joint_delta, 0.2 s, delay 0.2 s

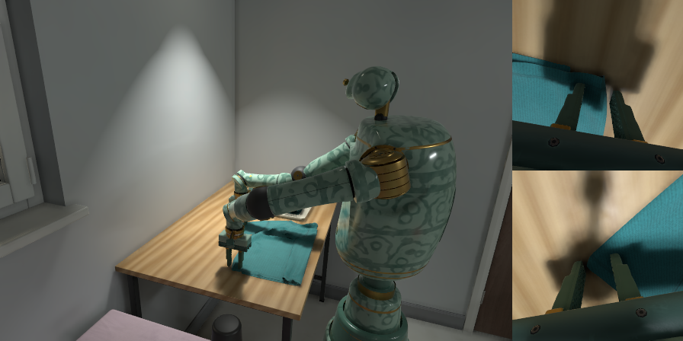R joints 55 -4 27 37 126 101 51, 587 -285 15, -1 0 -100, -100 9 1, 33. L joints 78 9 -110 65 103 -73 -15, 503 60 18, 1 0 -100, 100 -9 1, 33. Torso joints 367. Base. Camera 165 1044 704, 25 -92 -30, -96 -26 2

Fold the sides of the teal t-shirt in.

R501500502493502493505500 L498500500498498502498500
